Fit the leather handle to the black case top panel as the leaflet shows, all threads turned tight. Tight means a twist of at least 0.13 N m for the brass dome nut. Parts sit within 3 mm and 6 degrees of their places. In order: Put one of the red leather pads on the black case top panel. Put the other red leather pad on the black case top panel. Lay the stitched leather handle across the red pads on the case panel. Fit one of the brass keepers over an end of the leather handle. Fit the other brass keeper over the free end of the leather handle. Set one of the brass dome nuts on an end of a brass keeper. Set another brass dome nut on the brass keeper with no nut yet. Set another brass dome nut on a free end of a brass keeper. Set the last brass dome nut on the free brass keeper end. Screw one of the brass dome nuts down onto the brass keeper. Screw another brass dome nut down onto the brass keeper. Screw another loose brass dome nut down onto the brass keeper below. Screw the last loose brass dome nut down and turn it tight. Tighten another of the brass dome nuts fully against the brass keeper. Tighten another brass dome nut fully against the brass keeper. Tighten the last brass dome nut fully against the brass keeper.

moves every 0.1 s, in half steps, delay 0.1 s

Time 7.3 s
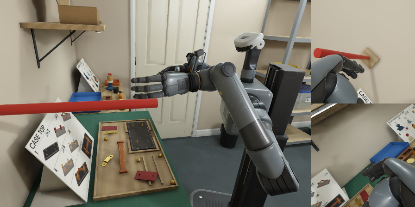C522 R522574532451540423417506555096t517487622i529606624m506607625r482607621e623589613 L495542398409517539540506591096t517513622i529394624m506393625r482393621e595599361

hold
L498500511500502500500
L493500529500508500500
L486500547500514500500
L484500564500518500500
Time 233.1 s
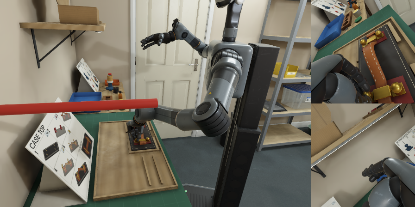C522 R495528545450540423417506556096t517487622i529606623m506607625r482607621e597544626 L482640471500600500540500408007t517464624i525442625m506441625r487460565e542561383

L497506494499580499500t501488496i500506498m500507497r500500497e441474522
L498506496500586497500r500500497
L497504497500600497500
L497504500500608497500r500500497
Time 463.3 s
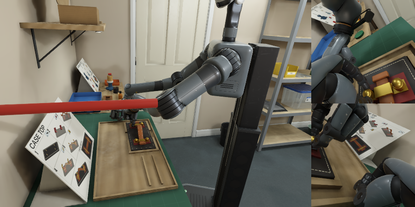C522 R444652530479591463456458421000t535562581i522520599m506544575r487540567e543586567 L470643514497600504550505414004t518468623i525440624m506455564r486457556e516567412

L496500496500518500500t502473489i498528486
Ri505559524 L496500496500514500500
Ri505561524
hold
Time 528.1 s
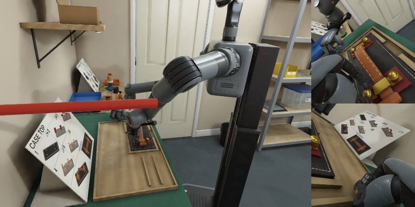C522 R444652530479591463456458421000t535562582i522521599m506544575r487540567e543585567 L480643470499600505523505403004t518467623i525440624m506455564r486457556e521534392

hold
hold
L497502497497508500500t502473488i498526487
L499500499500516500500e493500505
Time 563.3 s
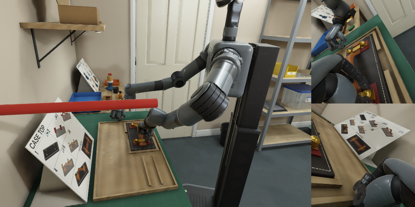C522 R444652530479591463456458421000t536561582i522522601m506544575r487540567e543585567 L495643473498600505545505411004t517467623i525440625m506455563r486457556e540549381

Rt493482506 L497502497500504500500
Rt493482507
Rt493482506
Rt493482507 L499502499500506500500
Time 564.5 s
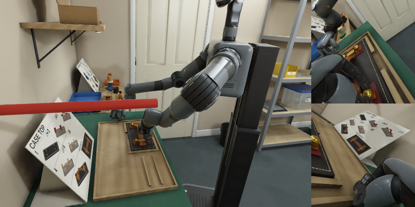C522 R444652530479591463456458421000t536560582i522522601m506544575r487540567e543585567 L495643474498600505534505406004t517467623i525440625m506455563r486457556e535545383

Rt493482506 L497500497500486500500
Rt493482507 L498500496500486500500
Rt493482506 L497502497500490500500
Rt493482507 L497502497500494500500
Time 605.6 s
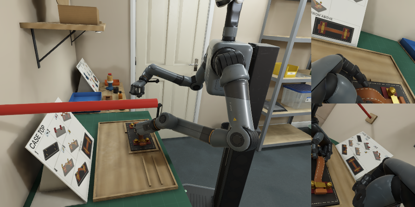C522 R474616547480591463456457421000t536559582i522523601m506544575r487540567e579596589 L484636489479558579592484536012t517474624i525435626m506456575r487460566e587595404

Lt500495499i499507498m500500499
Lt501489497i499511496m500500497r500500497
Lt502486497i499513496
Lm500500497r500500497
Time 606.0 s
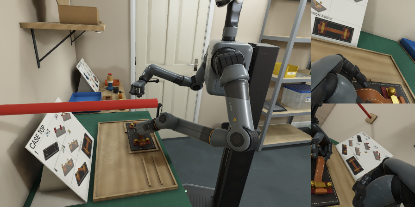C522 R474616547480591463456457421000t536559582i522523601m506544575r487540567e579596589 L484636489479558579592484536011t516474623i525437625m506456572r487460564e587595404

Lt502486497i499513496m500500497r500500497
Lm500500497r500500497
L499500501m500500497r500500497
L497500503
L497500503m500500497r500499497
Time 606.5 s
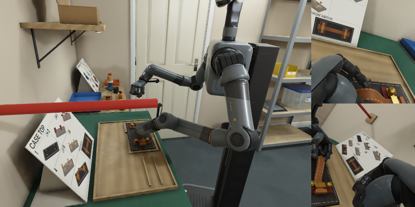C522 R474616547480591463456457421000t536559582i522523601m506544575r487540567e579596589 L484636489479558579592484536010t516473623i525437625m506456568r487460560e586595405

L497500503
Lm500500497
L499500504r500499499
hold
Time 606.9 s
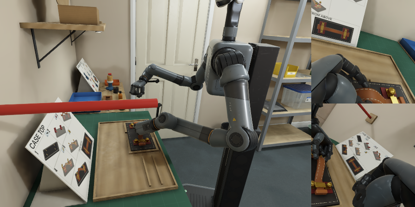C522 R474616547480591463456457421000t536559582i522523601m506544575r487540567e579596589 L484636489479557579592484536010t516473623i525437625m506456565r487459558e586596405

L500500500m500499499r500499499
Lt502490498i499510497
Lt501497499i500503499
Lt500501500i500499500m500501501r500501501
Lt500501500i500499500
Lt500502500i500498500
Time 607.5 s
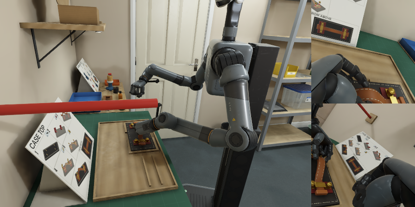C522 R474616547480591463456457421000t536559582i522523601m506544575r487540567e579596589 L484636490479558579592484536013t516475624i525435625m506456565r487459557e586596405

Lt500502500i500498500
Lt500505500i501494500m500500501r500500501
Lt500510500i501489500m500500505r500501505
Lt500514500i501485500m500500506r500501506
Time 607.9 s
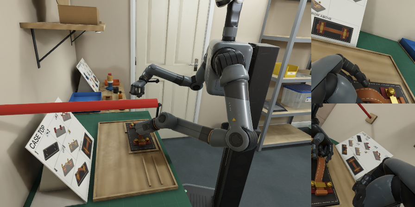C522 R474616547480591463456457421000t536559582i522523601m506544575r487540567e579596589 L484636490479558579592484536021t516480624i526428625m506457566r487459559e586596405

Li501488500m500500506r500501506
Lt501507500m500500505r500500504
hold
Lm500500502r500500502
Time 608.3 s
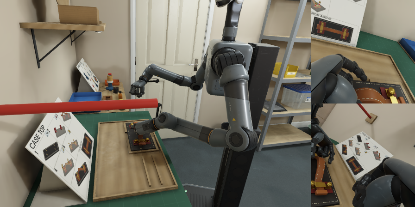C522 R474616547480591463456457421000t536559582i522523601m506544575r487540567e579596589 L484636490479558579592484536038t517491624i527417625m506457574r487460566e586596405

Lr500500501
hold
L500498500
L500494500
L500484500
L500472500500498500500
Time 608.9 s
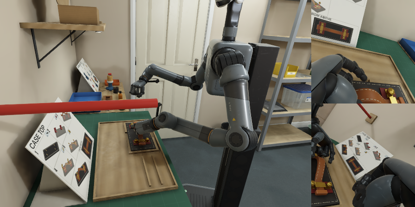C522 R474616547480591463456457421000t536559582i522523601m506544575r487540567e579596589 L484634490479558579592484536039t517492624i527417625m506457574r487460567e586595404

L497460494500492503500e501498496
L493450490499486504500e510502504
L485438484496474507500e527516533
L478432477495462512500e536528561
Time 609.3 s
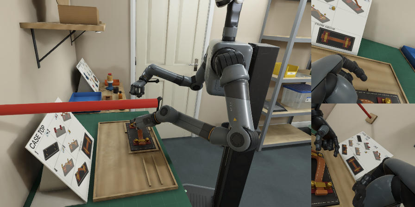C522 R474616547480591463456458421000t536559582i522523601m506544575r487540567e579596589 L481623487468558575588487547039t517492624i527417625m506457574r487460567e588596407

L476434473492456514500e530530571
L475436471491456513500e514528570
L476446475493462510500e499522559
L479458478495470506500
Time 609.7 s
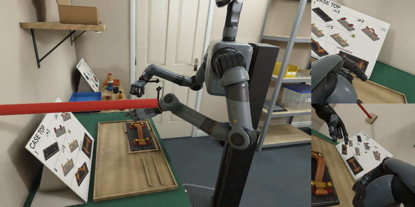C522 R474616547479590463456457421000t536559582i522523601m506544575r487540567e579596589 L476610480442558558570498572039t517492624i527417625m506457574r487460567e592602420

L482474484496482504500
L487488488
L494496492499498501500
hold
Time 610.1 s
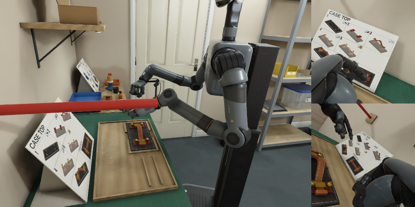C522 R474616547480591463456457421000t536559582i522523601m506544575r487540567e579596589 L473606477437558552564500577039t517492624i527417625m506457574r487460567e590603424

L500500500
hold
hold
hold
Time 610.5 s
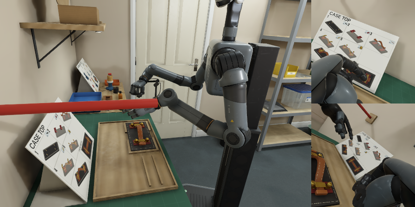C522 R474616547480590463456457421000t536559582i522523601m506544575r487540567e579596589 L473606477437558552563501577039t517492624i527417625m506457574r487460567e590603424

hold
hold
hold
hold
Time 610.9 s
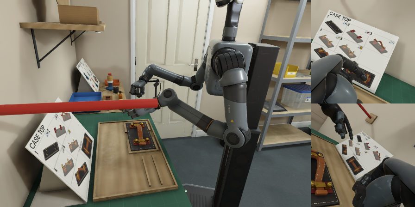C522 R474616547480591463456457421000t536559582i522523601m506544575r487540567e579596589 L473606477437558552563500577039t517492624i527417625m506457574r487460567e590603424

done
